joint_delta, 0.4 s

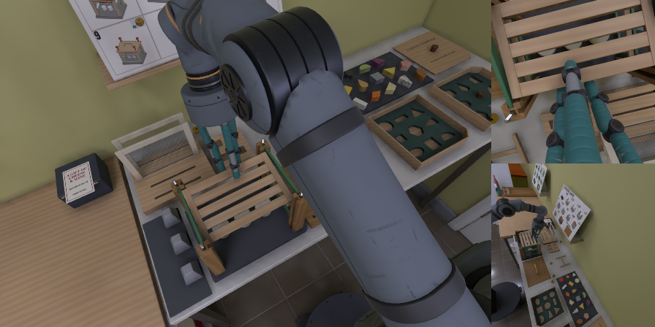R joints -72 69 56 54 -30 104 120, 511 190 185, -28 3 -96, -49 86 17, 30. Torso joints 855. Base. Camera 192 273 670, 53 -19 -82, -46 -89 -9

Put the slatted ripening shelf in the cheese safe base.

R588396565463476545498470 B500500500
